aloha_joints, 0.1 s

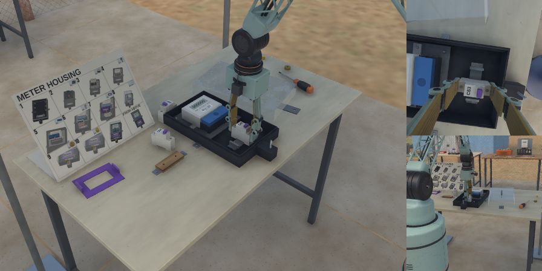R joints 0 44 109 0 26 -90, 765 -4 59, 0 0 -100, -100 0 0, 79. Torso joints 158. Camera 82 963 966, 52 -58 -62, -74 -67 0
[0.006, 0.774, 1.911, 0.002, 0.453, -1.574, 0.45, 0.158]

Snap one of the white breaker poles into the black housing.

[0.008, 0.776, 1.911, 0.010, 0.453, -1.583, 0.39, 0.157]
